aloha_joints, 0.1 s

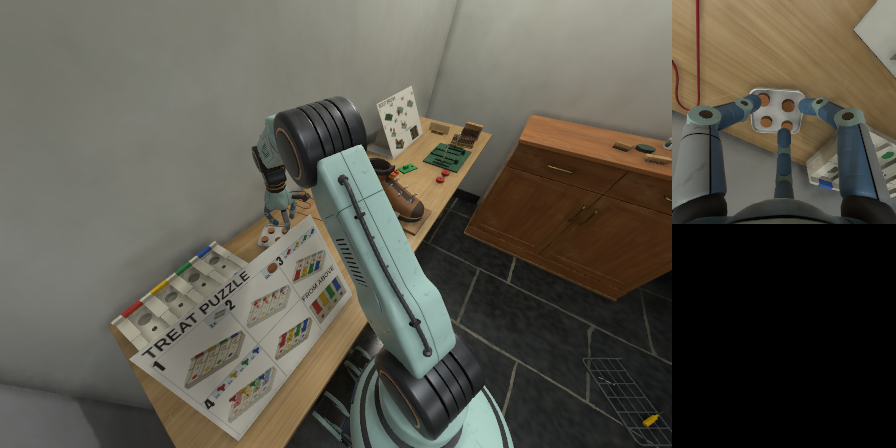R joints 19 31 85 4 55 -116, 512 -177 103, 0 1 -100, -9 100 1, 46, tips 0 -38 147, 24 14 147, -24 14 147. Torso joints 217. Base. Camera 26 146 667, 43 -55 -72, -79 -62 0
[0.328, 0.539, 1.475, 0.074, 0.965, -2.025, 0.32, 0.000, -0.038, 0.147, 0.024, 0.014, 0.147, -0.024, 0.014, 0.147, 0.217, 0.000, 0.000, 0.000]

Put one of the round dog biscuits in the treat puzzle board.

[0.284, 0.609, 1.445, 0.070, 0.913, -1.996, 0.24, 0.000, -0.026, 0.147, 0.020, 0.012, 0.147, -0.020, 0.012, 0.147, 0.217, 0.000, 0.000, 0.000]
